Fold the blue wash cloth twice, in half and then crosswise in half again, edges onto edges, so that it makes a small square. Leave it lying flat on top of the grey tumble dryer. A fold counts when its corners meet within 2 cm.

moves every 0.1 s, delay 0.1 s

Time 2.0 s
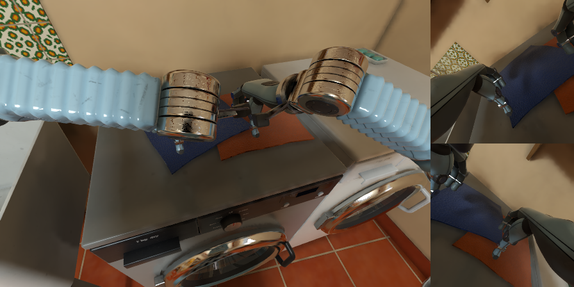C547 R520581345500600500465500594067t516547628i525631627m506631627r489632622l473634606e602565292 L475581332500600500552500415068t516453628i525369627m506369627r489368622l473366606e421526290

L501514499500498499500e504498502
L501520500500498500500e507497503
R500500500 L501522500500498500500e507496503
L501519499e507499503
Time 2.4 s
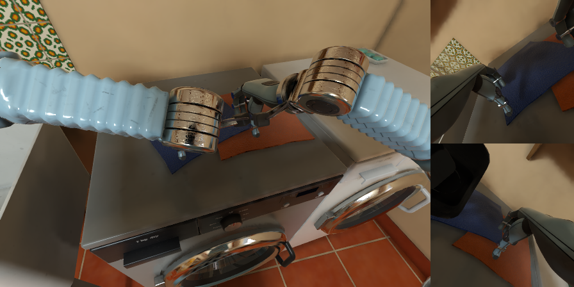C547 R521581345500600500465500594067t516547628i525631627m506631627r489632622l473634606e602565292 L476587332500600500554500416068t516453628i525369627m506369627r489368622l473366606e423526290

L500516499
L499510500
L500504500
hold
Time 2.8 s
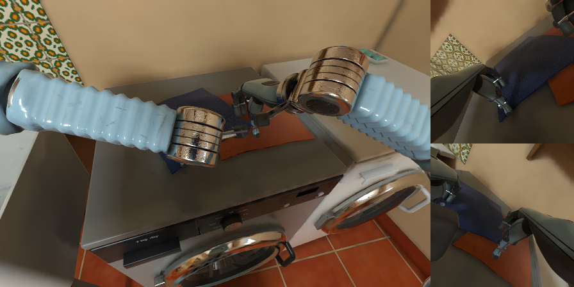C547 R521581345500600500465500594067t516547628i525631627m506631627r489632622l473634606e602565292 L476593332501600500555500416068t516453628i525369627m506369627r489368622l473366606e425526291

hold
L500500499
L500501499
L500503499
L500504500
L500505500
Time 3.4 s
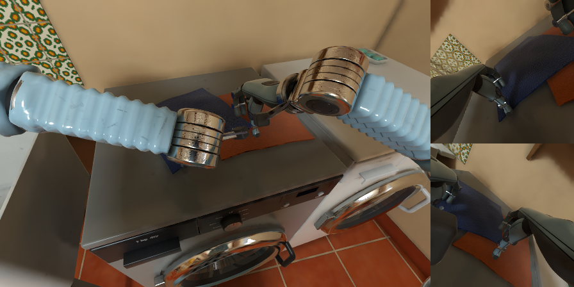C547 R521581345500600500465500594067t516547628i525631627m506631627r489632622l473634606e602565292 L476594332501600500555500416068t516453628i525369627m506369627r489368622l473366606e425527291

hold
hold
L500504499
Lt500499500
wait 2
R490502497 L490504497499503500500
R479504494 L479504494499506500500
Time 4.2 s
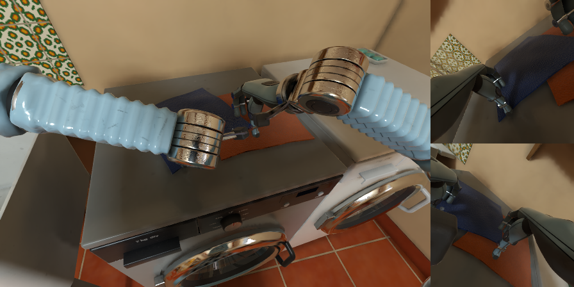C547 R520581345500600500465500594067t516547628i525631627m506631627r489632622l473634606e601566293 L475594332501600500554500416067t516453628i525369627m506369627r489368622l473366606e423527291

R472504492500499500500 L471504491500508500500
R470504492 L470504490500508500500
R471505492 L470504490499508500500m500500501e466493475
R471505492 L470504491499508501500i500501501
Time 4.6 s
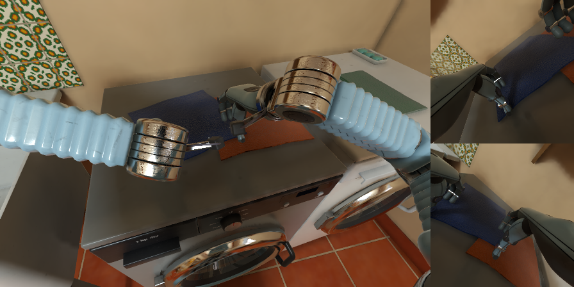C547 R508583342500600500464500593067t516547628i525631627m506631627r489632622l473634606e590570302 L465594328501600501544500410067t516453628i525369627m506369627r489368622l473366606e408524281

R472505491 L470504490499508501500
R472505492 L471504490499508500500
R472505492 L471504490499508500500t500501500
R472505492 L471504490499508500500
